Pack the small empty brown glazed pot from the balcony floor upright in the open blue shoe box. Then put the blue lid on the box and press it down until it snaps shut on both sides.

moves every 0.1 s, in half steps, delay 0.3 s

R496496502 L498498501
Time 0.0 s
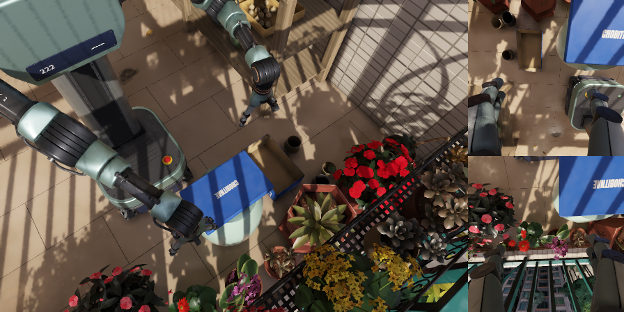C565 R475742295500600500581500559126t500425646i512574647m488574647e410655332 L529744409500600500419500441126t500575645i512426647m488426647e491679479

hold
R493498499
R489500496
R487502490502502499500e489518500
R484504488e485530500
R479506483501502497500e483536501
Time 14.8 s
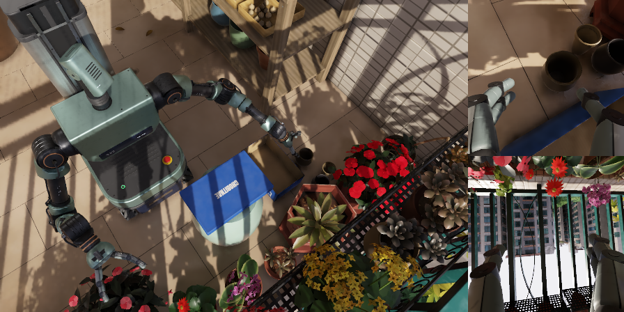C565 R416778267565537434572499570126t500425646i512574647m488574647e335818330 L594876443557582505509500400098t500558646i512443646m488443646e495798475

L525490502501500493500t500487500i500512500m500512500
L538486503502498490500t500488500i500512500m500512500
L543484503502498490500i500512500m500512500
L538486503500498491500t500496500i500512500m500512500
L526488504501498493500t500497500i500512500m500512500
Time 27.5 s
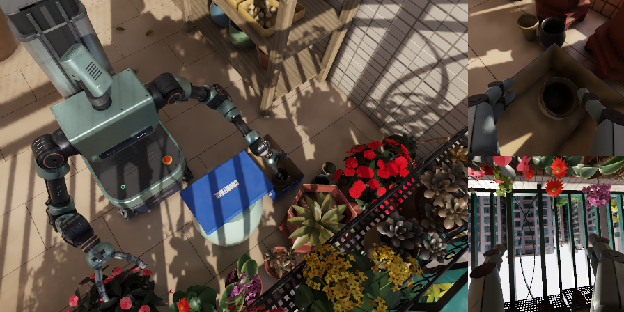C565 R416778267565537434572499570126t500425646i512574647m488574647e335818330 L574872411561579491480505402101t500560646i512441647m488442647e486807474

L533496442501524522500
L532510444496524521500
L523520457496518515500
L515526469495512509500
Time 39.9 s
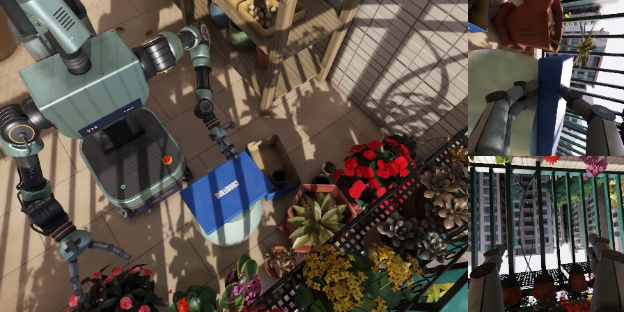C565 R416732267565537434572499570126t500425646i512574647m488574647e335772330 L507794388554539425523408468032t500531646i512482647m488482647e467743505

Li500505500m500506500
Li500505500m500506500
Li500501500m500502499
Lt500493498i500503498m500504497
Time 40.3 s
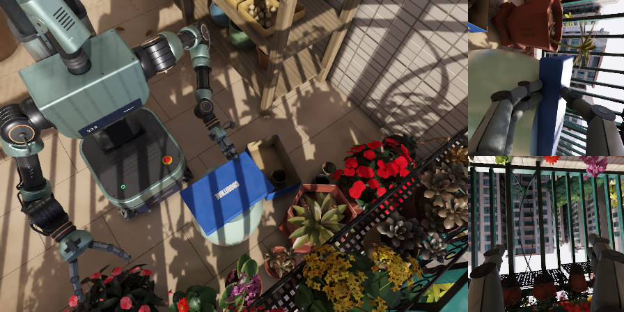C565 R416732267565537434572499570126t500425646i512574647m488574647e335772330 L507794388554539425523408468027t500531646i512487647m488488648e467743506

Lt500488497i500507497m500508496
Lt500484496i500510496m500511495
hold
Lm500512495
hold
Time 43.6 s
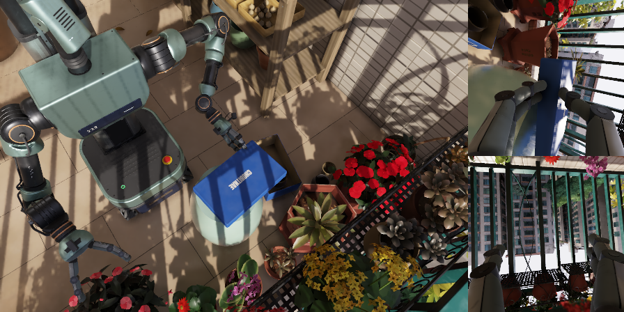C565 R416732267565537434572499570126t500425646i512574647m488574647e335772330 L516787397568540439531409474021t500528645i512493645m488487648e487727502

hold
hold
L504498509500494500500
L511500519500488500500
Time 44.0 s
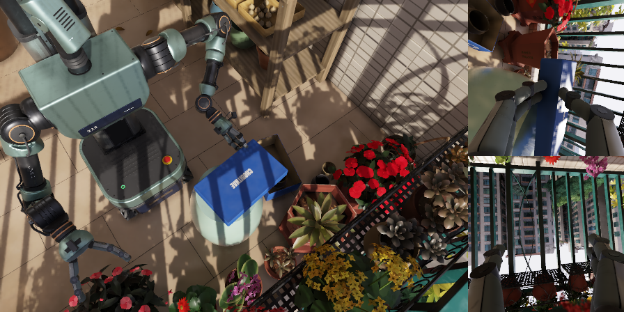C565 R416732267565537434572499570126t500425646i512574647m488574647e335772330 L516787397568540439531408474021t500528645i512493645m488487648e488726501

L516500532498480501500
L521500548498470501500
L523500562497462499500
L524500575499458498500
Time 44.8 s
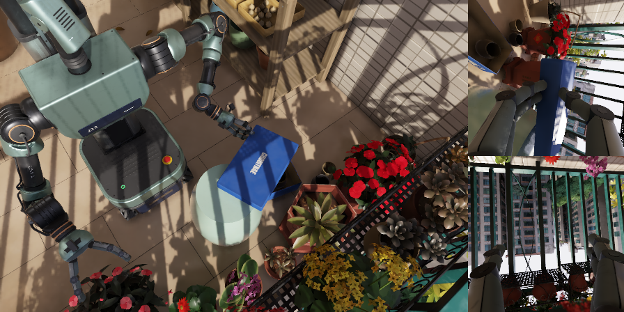C565 R416732267565537434572499570126t500425646i512574647m488574647e335772330 L524788416586540468539409488021t500528645i512493645m488487648e485727504

L516516556503454501500
L518530547503458503500
L521552537502464505500i500505498m500513495
L519572529502468504500
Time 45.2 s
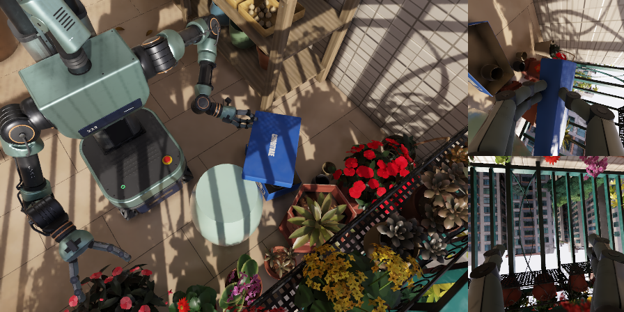C565 R416732267565537434572499570126t500425646i512574647m488574647e335772330 L527789429591541495541409500021t500527645i512493645m488486648e478734506

L517590519501474502500
L511604510501476502500t500487496i500506497m500515494
L505612502501480502500
L500612496500482500500
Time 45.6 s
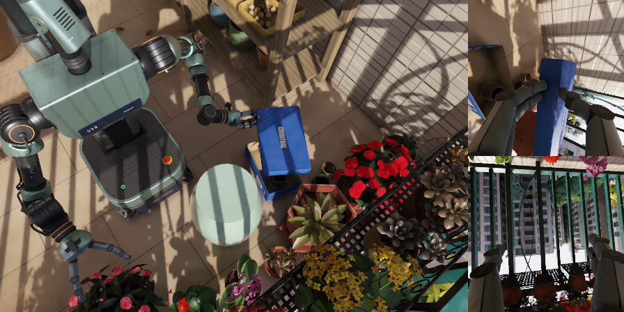C565 R416732267565537434572499570126t500425646i512574647m488574647e335772330 L532805438587544522542410510020t500527645i512493645m488486648e455759497

L497612488499484503500i500504499
L494608485500486504500
L491596484501490506500
L489578485501492508500
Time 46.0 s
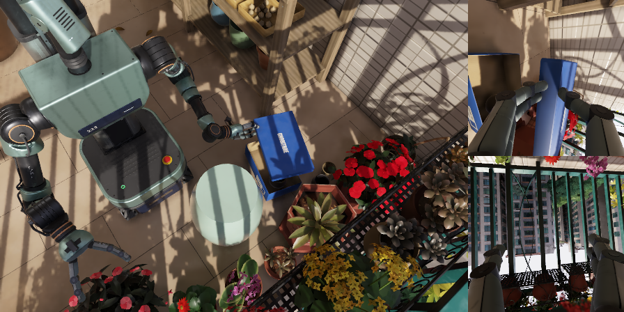C565 R416732267565537434572499570126t500425646i512574647m488574647e335772330 L532827438583544534541410515019t500527645i512495644m488486648e444772483

L492556488499494507500
L495536494500496504500
L497518497t500488497i500503499m500517493
hold
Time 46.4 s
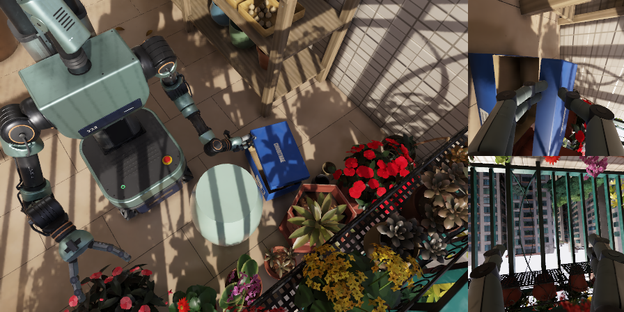C565 R416732267565537434572499570126t500425646i512574647m488574647e335772330 L530848434578548541545412518019t500527645i512495644m488486648e442780464

hold
hold
hold
L501498502
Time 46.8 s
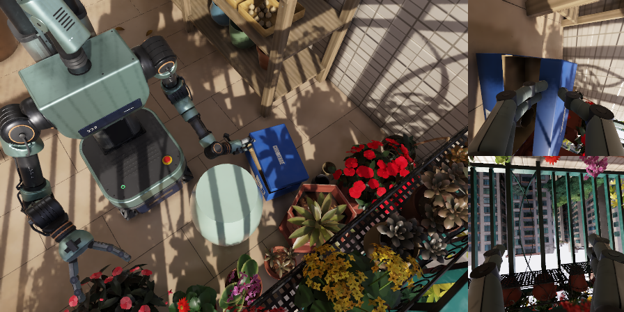C565 R416732267565537434572499570126t500425646i512574647m488574647e335772330 L530850434577549542546413518019t500526645i512495644m488486648e443781462

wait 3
R500502500 L501502502
R500516500e500518500 L501516502e501516502
R498532501e499534498 L500532500e499534503
R498544501e500544500 L498544501e498544501
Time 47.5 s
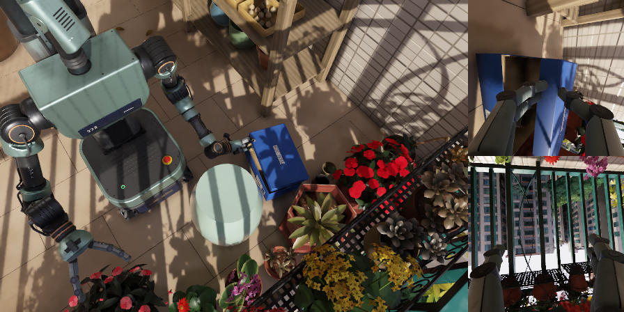C565 R416732267565537434572499570126t500425646i512574647m488574647e335772330 L530851434577549542546413518019t500526645i512495644m488486648e443781462

R498542501e499544503 L498544501i500502500e500542500
R499538503e502542499 L500540500e500542500
R500524500e504530494 L500524500e500532504
R500506500
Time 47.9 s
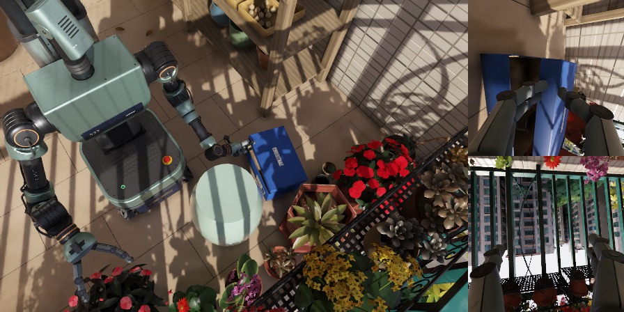C565 R416741267565537434572499570126t500425646i512574647m488574647e334781331 L530860434577549542546413518019t500526645i512495645m488486648e443789462

hold
hold
hold
hold
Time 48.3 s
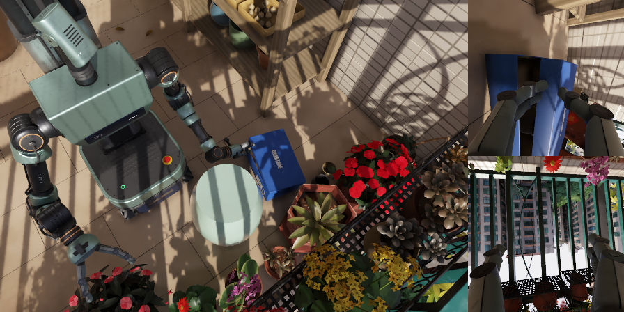C565 R416744267565537434572499570126t500425646i512574647m488574647e335784330 L530863434577549542546413518019t500526645i512495645m488486648e443793463

L500506500498498501500
L502514499499494503500
L502522499499492503500
L502526499499492503500m500518492
L502524499
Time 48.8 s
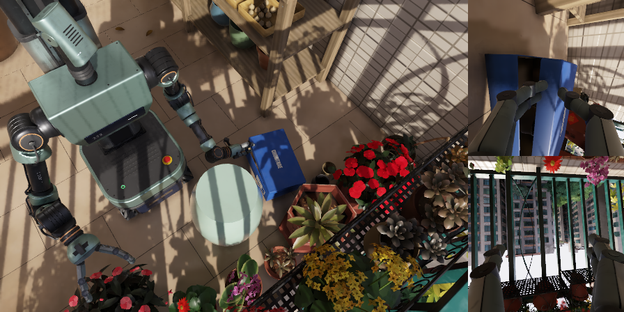C565 R416744267565537434572499570126t500425646i512574647m488574647e335784330 L530864434576550542546413519019t500526645i512495645m488486648e444794461

L502520499
L497516503
L495512504
L493508503
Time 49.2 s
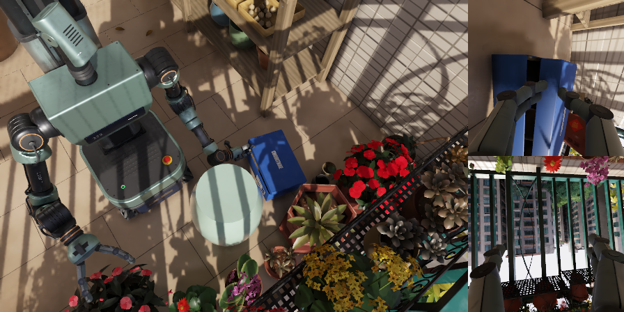C565 R416744267565537434572499570126t500425646i512574647m488574647e335784330 L531869434573551546547414521019t500526645i512495645m488486648e446795457

L490504507
L489500509
L489500509
L490502507
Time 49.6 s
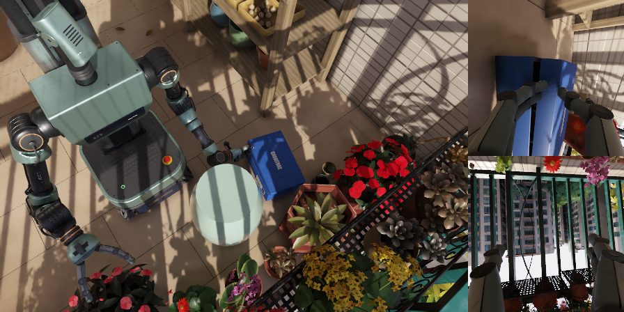C565 R416744267565537434572499570126t500425646i512574647m488574647e335784330 L530872435573551545547414521019t500526645i512495645m488486648e445795457

L490506507497498499500i500501500
L494508505497498497500
L495510502497500497500
L496512500498500496500
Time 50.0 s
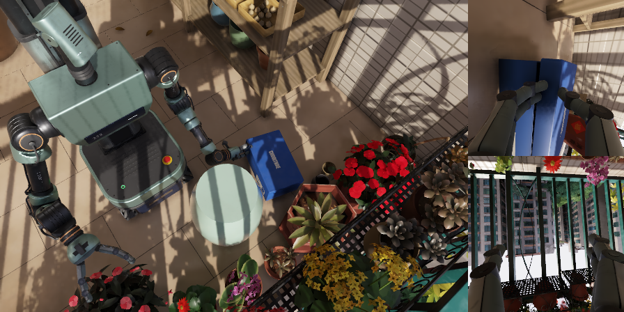C565 R416744267565537434572499570126t500425646i512574647m488574647e335784330 L528872436573551545547414521019t500526645i512495645m488486648e444794458

L496512500500500496500
L496512502502500495500
L498512501502500495500
L499514498500500496500
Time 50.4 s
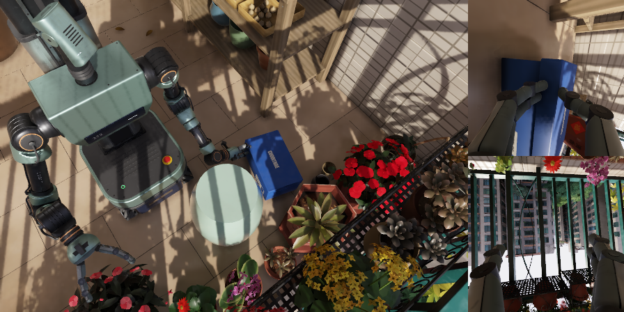C565 R416744267565537434572499570126t500425646i512574647m488574647e335784330 L526875437574550545545414523019t500526645i512495645m488486648e444795456

L499516498
L499516498
L501516497
L502514499
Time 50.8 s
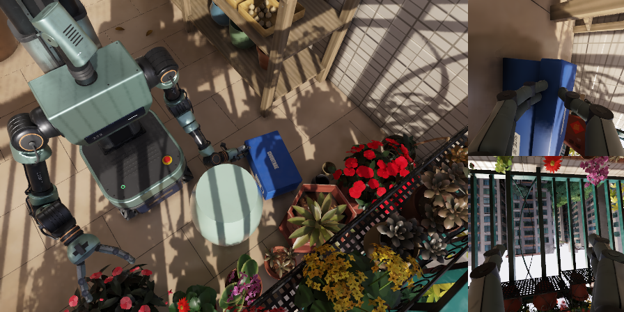C565 R416744267565537434572499570126t500425646i512574647m488574647e335784330 L526878437576547545542412522019t500526645i512495645m488486648e444795452

L502510499
hold
L500500500
hold
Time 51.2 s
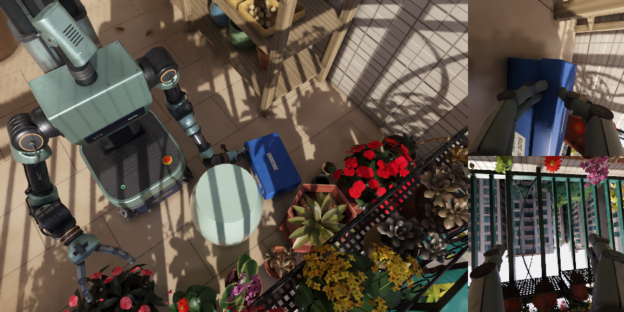C565 R416744267565537434572499570126t500425646i512574647m488574647e335784330 L526882436576547545542412522019t500526645i512495645m488486648e446796450

hold
hold
Li500500501m500519491
L500500500
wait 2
L499500498t500491498m500514494
L497498497t500497499i500499500m500505498
L494496496t500501500m500499500
L492494497t500502500i500498500m500498500
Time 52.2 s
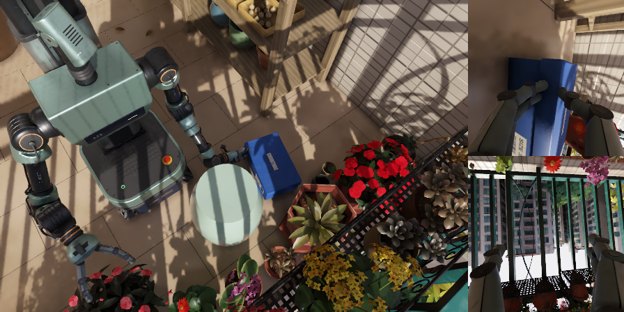C565 R416744267565537434572499570126t500425646i512574647m488574647e335784330 L526882436576547545542412522019t500526645i512495645m488486648e446796449

L491492495t500503500i500496500m500496500
L491488495t500504500i500495500m500495500
L494474496t500512500i500480501m500482499
L497456499t500519500i500471501m500477498
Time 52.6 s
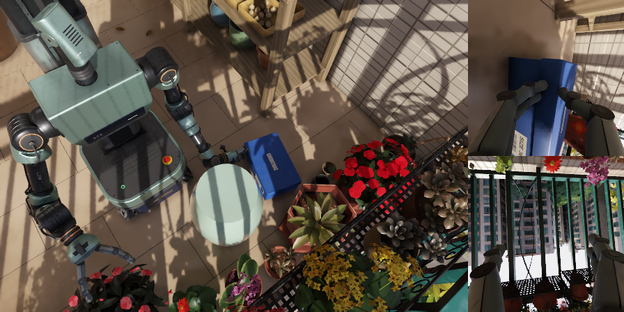C565 R416744267565537434572499570126t500425646i512574647m488574647e335784330 L525882435576547545542412522022t500528645i512494645m488485648e445796450

L501436502501500497500t500525500i500466501m500473498
L507424501501502497500t500527500i500468501m500472499
L520428506501510493500t500517500i500475500m500479499
L535442511501518488500t500509500
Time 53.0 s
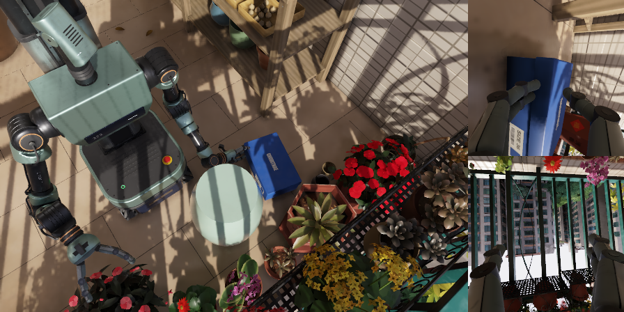C565 R416744267565537434572499570126t500425646i512574647m488574647e335784330 L524875435576547545542412522056t500543645i512472646m488467648e441795456

L549456511500530485500t500501500
L559464509501538482500t500496500
L554470502502540486500
L547472497503542488500
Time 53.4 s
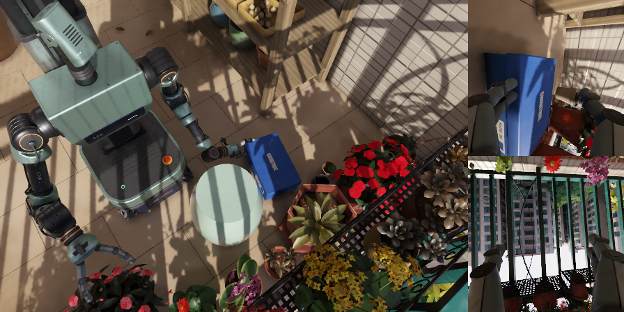C565 R416744267565537434572499570126t500425646i512574647m488574647e335784330 L530861436582542538538409518103t500564646i512444647m488443647e441792468

L538476492502544490500
L528482490504544494500
L520484487506544499500
L513488485507544501500
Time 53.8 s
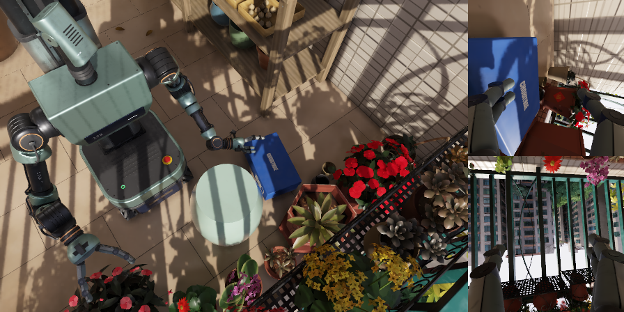C565 R416744267565537434572499570126t500425646i512574647m488574647e335784330 L541854435594533511533406505100t500560646i512443647m488442646e446787479

L507492486508544503500
L504496485508542508500
L511496480507542510500
L519496478504540514500
